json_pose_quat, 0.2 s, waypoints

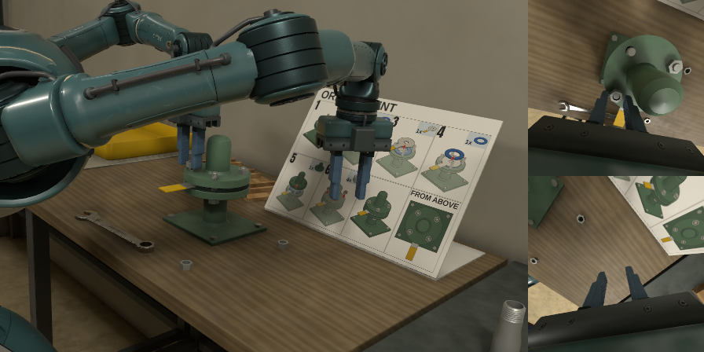R 547 -162 146, 1 0 -100, 98 -19 1, 34. L 362 108 133, 0 -1 -100, 41 -91 1, 27. Base. Camera 53 -894 412, 41 87 -28, 91 -40 8
{"right": {"position": [0.547, -0.162, 0.146], "rotation": [0.003, 0.771, 0.637, 0.001], "gripper": 0.034}, "left": {"position": [0.362, 0.108, 0.133], "rotation": [0.004, 0.978, 0.210, 0.001], "gripper": 0.027}, "base": [0.000, 0.000, 0.000]}

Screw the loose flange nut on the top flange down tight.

{"right": {"position": [0.548, -0.162, 0.146]}, "left": {"position": [0.363, 0.107, 0.133], "rotation": [0.004, 0.968, 0.252, 0.001], "gripper": 0.015}}
